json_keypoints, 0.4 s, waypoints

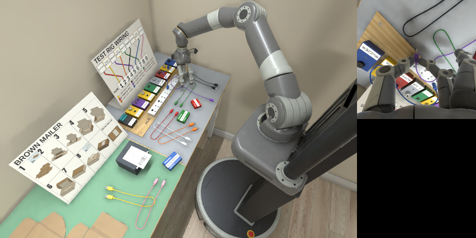R 703 -190 865, -1 1 -100, -86 51 1, 7, tips 0 -17 176, 30 100 174, 0 14 178, -30 100 174. Base. Camera 64 595 1777, 37 -44 -82, -76 -65 0
{"arm": {"points": [703.3, -190.9, 985.2, 714.3, -197.1, 865.0, 690.9, -183.0, 865.3], "thumb": [0.0, -16.9, 176.1], "index": [30.3, 99.9, 173.5], "middle": [0.0, 13.8, 177.6], "ring": [-30.3, 99.9, 173.6]}, "base": [0.0, 0.0, 0.000]}

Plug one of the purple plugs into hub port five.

{"arm": {"points": [704.8, -186.4, 969.1, 710.5, -197.8, 849.4, 693.3, -187.5, 849.2], "thumb": [0.0, -11.8, 174.4], "index": [30.3, 99.7, 173.7], "middle": [0.0, 6.6, 175.4], "ring": [-30.3, 100.0, 173.6]}, "base": [0.2, 0.0, 0.000]}
